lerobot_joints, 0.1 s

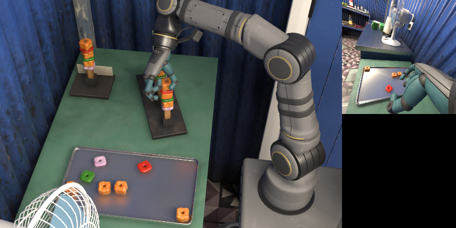R joints 48 11 19 86 37 97 -71, 393 -69 975, -31 26 -91, 64 77 0, 24, tips 13 14 91, 13 64 92, 6 36 62. Torso joints 370. Base. Camera 260 753 1814, 10 -67 -74, -99 -14 0
{"j1.pos": 48.1, "j2.pos": 10.8, "j3.pos": 18.8, "j4.pos": 86.0, "j5.pos": 37.4, "j6.pos": 97.4, "j7.pos": -70.8, "grip.pos": 30, "thumb_x.pos": 13.0, "thumb_y.pos": 14.1, "thumb_z.pos": 90.7, "index_x.pos": 13.4, "index_y.pos": 64.4, "index_z.pos": 91.7, "middle_x.pos": 5.6, "middle_y.pos": 36.5, "middle_z.pos": 61.7, "t1.pos": 369.5, "forward.pos": 0.0, "left.pos": 0.0, "turn_left.pos": 0.0}

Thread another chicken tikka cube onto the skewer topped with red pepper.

{"j1.pos": 43.8, "j2.pos": 5.4, "j3.pos": 22.5, "j4.pos": 96.9, "j5.pos": 38.3, "j6.pos": 93.7, "j7.pos": -75.2, "grip.pos": 30, "thumb_x.pos": 13.0, "thumb_y.pos": 14.2, "thumb_z.pos": 90.7, "index_x.pos": 12.8, "index_y.pos": 64.1, "index_z.pos": 91.7, "middle_x.pos": 5.7, "middle_y.pos": 36.5, "middle_z.pos": 61.8, "t1.pos": 369.5, "forward.pos": 0.1, "left.pos": 0.0, "turn_left.pos": 0.0}
